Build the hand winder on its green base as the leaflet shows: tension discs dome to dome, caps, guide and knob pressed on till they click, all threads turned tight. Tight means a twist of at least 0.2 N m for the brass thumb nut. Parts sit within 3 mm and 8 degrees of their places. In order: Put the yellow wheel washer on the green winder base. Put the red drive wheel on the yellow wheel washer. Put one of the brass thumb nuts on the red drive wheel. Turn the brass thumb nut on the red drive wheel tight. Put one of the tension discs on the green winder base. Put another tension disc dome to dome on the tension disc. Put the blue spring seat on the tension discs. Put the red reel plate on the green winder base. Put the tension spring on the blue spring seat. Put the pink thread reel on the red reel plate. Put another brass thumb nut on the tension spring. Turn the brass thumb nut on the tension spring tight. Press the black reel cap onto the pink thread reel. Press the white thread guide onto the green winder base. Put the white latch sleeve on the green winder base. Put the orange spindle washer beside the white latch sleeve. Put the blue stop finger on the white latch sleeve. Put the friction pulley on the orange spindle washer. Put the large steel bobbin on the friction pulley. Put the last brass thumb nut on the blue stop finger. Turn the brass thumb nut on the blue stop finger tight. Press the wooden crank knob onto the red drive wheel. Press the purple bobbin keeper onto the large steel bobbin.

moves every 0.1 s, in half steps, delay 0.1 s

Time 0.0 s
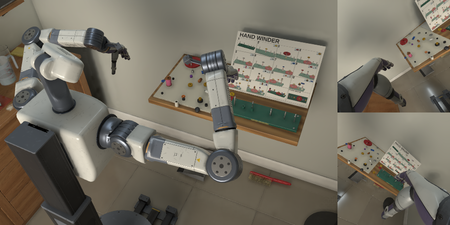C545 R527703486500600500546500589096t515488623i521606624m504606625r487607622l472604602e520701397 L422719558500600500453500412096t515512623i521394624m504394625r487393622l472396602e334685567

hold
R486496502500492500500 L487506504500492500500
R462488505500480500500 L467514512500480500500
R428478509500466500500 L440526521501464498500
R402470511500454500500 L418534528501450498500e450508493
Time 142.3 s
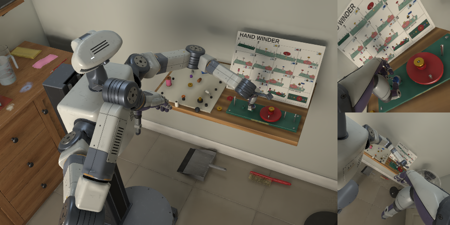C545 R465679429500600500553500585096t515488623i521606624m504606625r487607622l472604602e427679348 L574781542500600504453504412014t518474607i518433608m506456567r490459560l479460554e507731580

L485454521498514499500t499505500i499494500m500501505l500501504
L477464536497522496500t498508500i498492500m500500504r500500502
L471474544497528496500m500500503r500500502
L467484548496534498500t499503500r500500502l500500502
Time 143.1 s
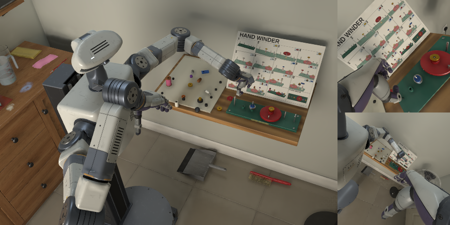C545 R465679429500600500553500585096t515488623i521606624m504606625r487607622l472604602e427679348 L565769555504600500428503431025t516481607i516425608m506457574r490459565l478461560e489716601

L464526545494540499500
L466536537496538500500
L469544531496536500500
L471552526496532500500
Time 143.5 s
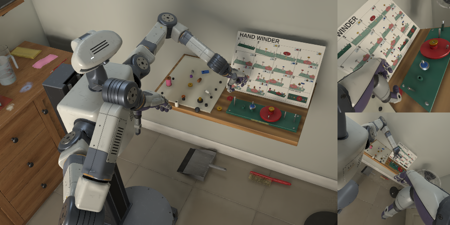C545 R465679429500600500553500585096t515488623i521606624m504606625r487607622l472604602e427679348 L558774564504600496412502453025t516481607i516425608m506457574r490460566l479461559e475701609

L476554521496528500500
L480552517497526501500
L483546512497522501500
L489536508497514501500
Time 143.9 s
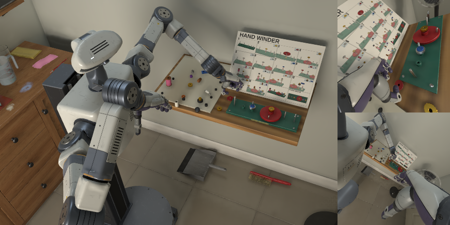C545 R465679429500600500553500585096t515488623i521606624m504606625r487607622l472604602e427679348 L553784568503600493404500472025t516481607i516425608m506457574r490460566l479461559e470695610

L494524504498508499500
hold
hold
L500500500
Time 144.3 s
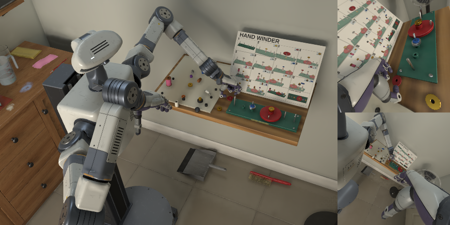C545 R465679429500600500553500585096t515488623i521606624m504606625r487607622l472604602e427679348 L551790569502600491402500479025t516481607i516425608m506457574r490460566l479461559e470695610

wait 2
L500510500
L500518500502500501500
L500524500
L500522500
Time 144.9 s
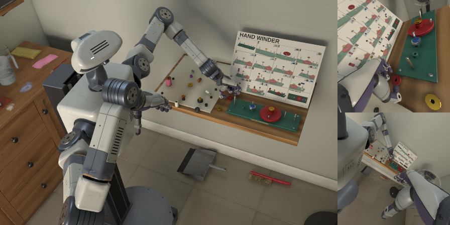C545 R465679429500600500553500585096t515488623i521606624m504606625r487607622l472604602e427679348 L551792569502600492402500479025t516481607i516425608m506457574r490460566l479461559e472697610

L500516500
L500510500
hold
hold
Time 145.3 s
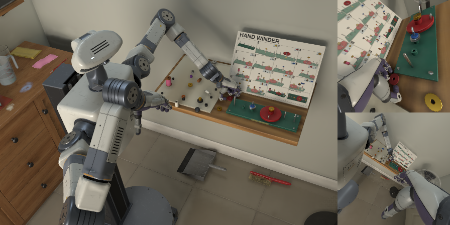C545 R465679429500600500553500585096t515488623i521606624m504606625r487607622l472604602e427679348 L551794569502600492402500479025t516481607i516426608m506457574r490460566l479461559e472698610

hold
Lt501496500i501505500
hold
Li501505500
Li500505500
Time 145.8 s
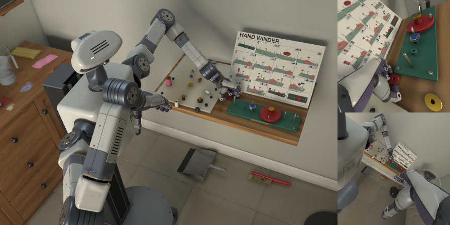C545 R465679429500600500553500585096t515488623i521606624m504606625r487607622l472604602e427679348 L551795569502600492402500479020t517478606i517429608m506457574r490460566l479461559e472698609

Lt500499500i500505500
Lt500497500i500505500
Lt500500499i500501500
Lt500497499i500503499m500500498r500500498l500500498
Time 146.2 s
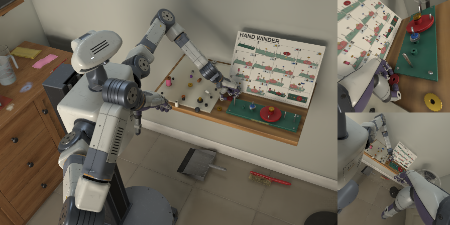C545 R465679429500600500553500585096t515488623i521606624m504606625r487607622l472604602e427679348 L551794569502600492402500479017t517477607i517433608m506457574r490460566l479461559e472698609

Lm500500497r500500497
Lt501496499i501504499m500500497l501500497
Lt500496499m500500497r500500497
Lm500500497r500500497l501500498
Li501505498m500500497l500500498
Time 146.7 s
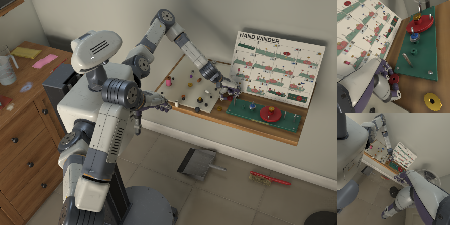C545 R465679429500600500553500585096t515488623i521606624m504606625r487607622l472604602e427679348 L551794569502600492402500479017t517476607i517432608m506457570r490460563l479461557e472698610

L502500501t500495498i501506498m500500497r500500497l500500498
L502490501
L501472498m500500497r500499497l500499498
L503438486498500499500
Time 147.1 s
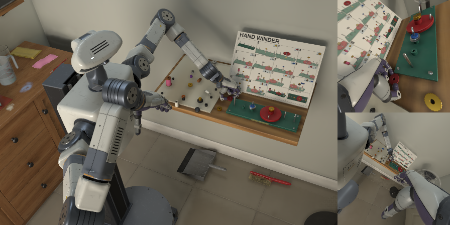C545 R465679429500600500553500585096t515488623i521606624m504606625r487607622l472604602e427679348 L551794569502600492402500479016t517476607i518432608m506456567r490460559l479461554e472698610

L505412471497500496500
L506402456497500496500t501496498m500499498r500499499l500499498e480482503
L508408448497500496500
L510434445499500497500
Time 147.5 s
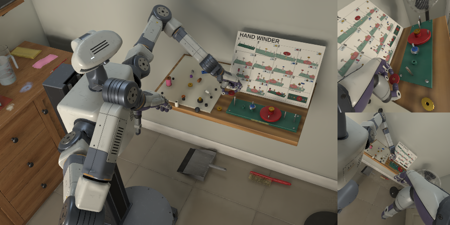C545 R465679429500600500553500585096t515488623i521606624m504606625r487607622l472604602e427679348 L552779564503600491402501479016t517476607i518432608m506456564r490459557l478460552e469693610

L510466449502500496500m500499499r500499499l500499499
L510504458
L508526471503500499500
L504526484
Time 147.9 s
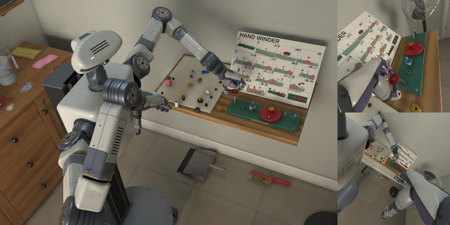C545 R465679429500600500553500585096t515488623i521606624m504606625r487607622l472604602e427679348 L554771554506599491402504478017t517476607i518432608m506455563r490458556l478458551e471697610

hold
hold
hold
hold
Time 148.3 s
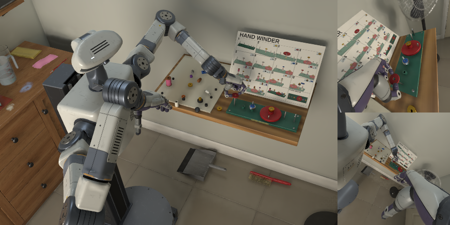C545 R465679429500600500553500585096t515488623i521606624m504606625r487607622l472604602e427679348 L554774552506600492402504478017t517476607i518432608m506455562r490458556l478458551e474700609

hold
L500502500496500498500
L501502503486500497500
L500504504484500496500
L500504504
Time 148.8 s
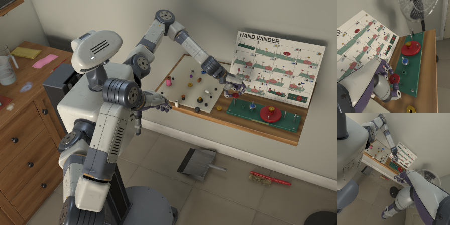C545 R465679429500600500553500585096t515488623i521606624m504606625r487607622l472604602e427679348 L554774552506599489402504478017t517476607i518432608m506455562r490458556l478458551e473699609

L499506502
L500508500
L500510500
L500508500
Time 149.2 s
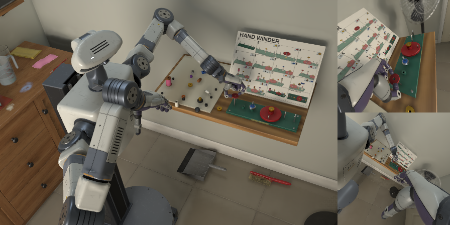C545 R465679429500600500553500585096t515488623i521606624m504606625r487607622l472604602e427679348 L554775553507598484403504478017t517476607i518432608m506455562r490458556l478458551e472697610

L500508500
L500510500
L500512500
L500512500
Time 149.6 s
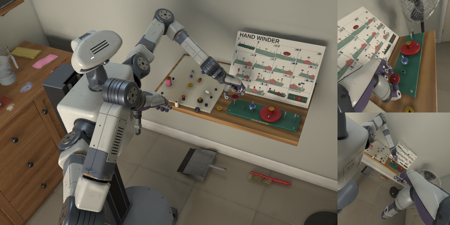C545 R465679429500600500553500585096t515488623i521606624m504606625r487607622l472604602e427679348 L554777553507599484402504478017t517476607i518432608m506455562r490458556l478458551e472698610

L500512500
L500514500
L500514500
L500512500
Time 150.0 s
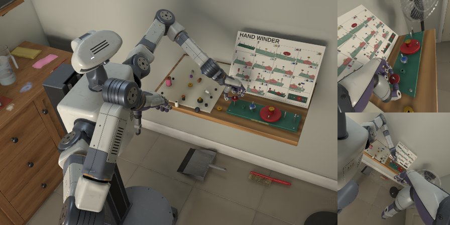C545 R465679429500600500553500585096t515488623i521606624m504606625r487607622l472604602e427679348 L554780553507598484403504478017t517476607i518432608m506455562r490458556l478458551e473699609

L500512500
L500512500
L500514500
L500512500
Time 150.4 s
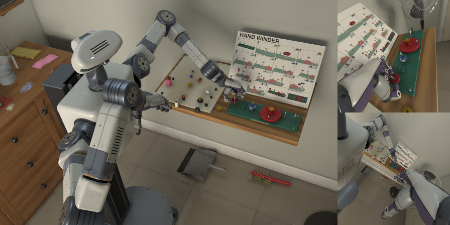C545 R465679429500600500553500585096t515488623i521606624m504606625r487607622l472604602e427679348 L554782553507599484402504478017t517476607i518432608m506455562r490458556l478458551e474700609

L500512500
L500512500
L500514500
L500512500
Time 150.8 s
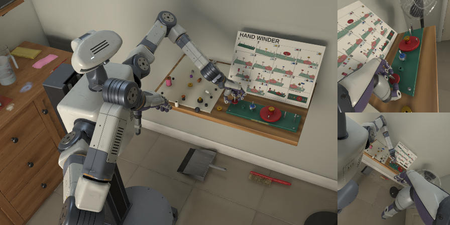C545 R465679429500600500553500585096t515488623i521606624m504606625r487607622l472604602e427679348 L554785553507599484402504478017t517476607i518432608m506455562r490458556l478458551e475701609

L500512500
L500512500
L500514500
L500514500
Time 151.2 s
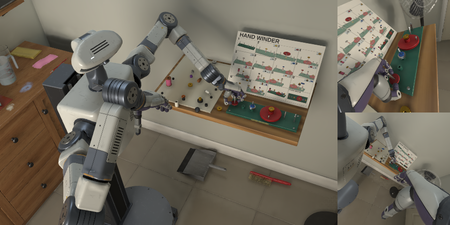C545 R465679429500600500553500585096t515488623i521606624m504606625r487607622l472604602e427679348 L554787553507599484402504478017t517476607i518432608m506455562r490458556l478458551e475702609

L500512500
L500512500
L500512500
L500510500
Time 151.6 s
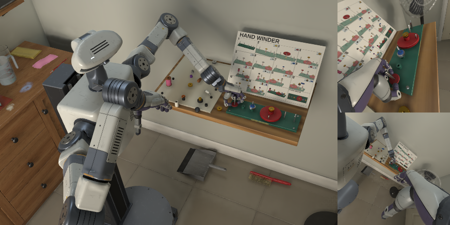C545 R465679429500600500553500585096t515488623i521606624m504606625r487607622l472604602e427679348 L554790553507599484403504478017t517476607i518432608m506455562r490458556l478458551e476704608

L500508500r499499500
Lt500498499i500503499
Lt500501500i500499500r500501500
Lt500503500i500497500r501501500
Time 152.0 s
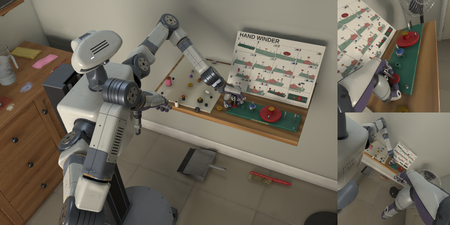C545 R465679429500600500553500585096t515488623i521606624m504606625r487607622l472604602e427679348 L554791553507599484402504478017t517476607i518432608m506455562r490457556l478458551e477704608

Lt500505500i500495500
hold
Lt499503501
Lt499502501
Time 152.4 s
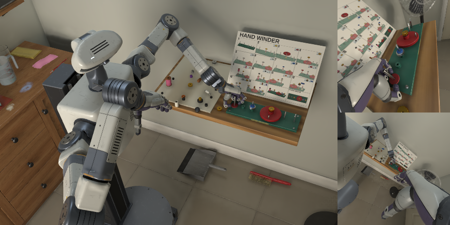C545 R465679429500600500553500585096t515488623i521606624m504606625r487607622l472604602e427679348 L554791553507599484402504478023t517479606i517428608m506455562r491458556l478458550e477704608

Lt499502501
hold
L500502500
Lt500502501
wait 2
L500484500
L500466500
L500440500t500499500m500501503r500501502l500501501
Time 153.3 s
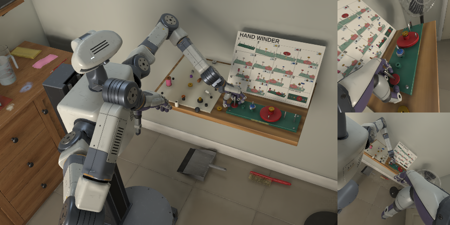C545 R465679429500600500553500585096t515488623i521606624m504606625r487607622l472604602e427679348 L554789553507599484403504478026t517482607i517427608m506455562r491458556l478458550e476704608

L500430500t500498499i499500499m500501506r500503503l500501503
L500436500r499501506l501502506
L501452498m500500506l500501504
L500476500m500500506r500500503
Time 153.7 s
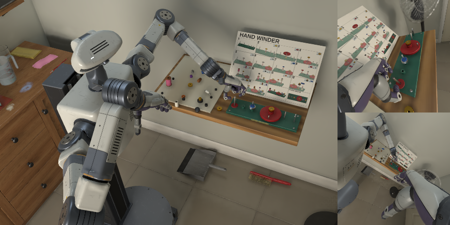C545 R465679429500600500553500585096t515488623i521606624m504606625r487607622l472604602e427679348 L554777553508599485403504478023t517480607i517427607m506456568r490460561l478460555e473698609

Lt500499500m500501505r500500502l500500502
Lr500500502
Lr500500502
Lr500500502l501500502
Lt500500501i500499502m500500501
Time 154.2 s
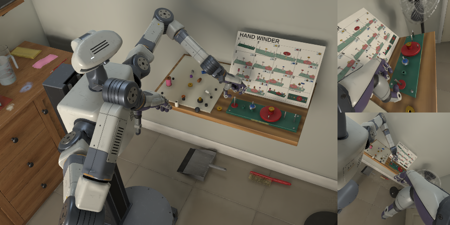C545 R465679429500600500553500585096t515488623i521606624m504606625r487607622l472604602e427679348 L554775553507599484402504478022t517479607i517427607m506457574r490460565l478460558e472697610

Lt501505508i500492511m499499512l500500501
Lt503516516i501480517m498487534
Lt501527515i505473513m499456547
Lt497527507i507478505m501442537r500500501l501501501
Lt498516501m502452516
